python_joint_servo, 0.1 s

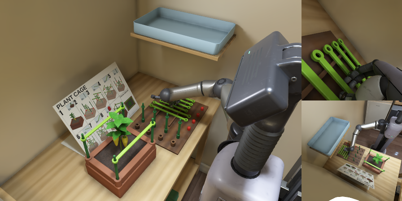R joints 87 66 62 75 -129 -75 117, 475 -519 788, -1 -14 -99, -1 -99 14, 16, tips 12 25 104, 20 53 105, 5 54 105, -8 34 55. Torso joints 737. Base. Camera 87 392 1657, 39 -65 -65, -85 -52 1
arm.servo_j([1.525, 1.147, 1.085, 1.313, -2.252, -1.318, 2.041])
arm.gripper.move(0.016)
arm.move_thumb(0.012, 0.025, 0.104)
arm.move_index(0.020, 0.053, 0.105)
arm.move_middle(0.005, 0.054, 0.105)
arm.move_ring(-0.008, 0.034, 0.055)
torso.move(0.737)
base.move(0.000, 0.000, 0.000)

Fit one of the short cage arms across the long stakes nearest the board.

arm.servo_j([1.526, 1.149, 1.085, 1.316, -2.253, -1.319, 2.041])
arm.gripper.move(0.010)
arm.move_thumb(0.012, 0.028, 0.104)
arm.move_index(0.020, 0.049, 0.105)
arm.move_middle(0.005, 0.050, 0.105)
